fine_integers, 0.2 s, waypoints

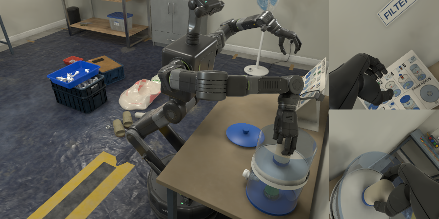R 540 -271 275, 0 1 -100, 32 -95 -1, 46, tips 15 16 124, 24 76 125, 6 77 125, -9 40 59, -21 40 53. L 412 392 375, 35 -1 -94, -94 0 -35, 38, tips 15 -21 124, 21 -73 125, 4 -74 125, -12 -73 122, -28 -76 109. Base. Camera 558 -1103 940, -45 70 -56, 85 52 -3
54035,-27145,27480,-30942,-5042,-96,4573,1535,1572,12440,2385,7618,12540,555,7672,12521,-936,4006,5859,-2100,3976,5302,41157,39202,37534,-20292,20361,-3707,3752,1536,-2091,12426,2081,-7332,12523,363,-7353,12489,-1225,-7339,12152,-2763,-7598,10914,0,0,0

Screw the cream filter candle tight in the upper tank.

53872,-27209,27199,-31370,1589,53,3103,1628,3170,12191,2290,6762,12437,617,6820,12319,-991,4060,5744,-2091,4060,5166,41213,39114,37545,-20286,20365,-3703,3743,1546,-2076,12427,2076,-7276,12520,360,-7359,12486,-1222,-7345,12149,-2766,-7614,10914,2,5,0
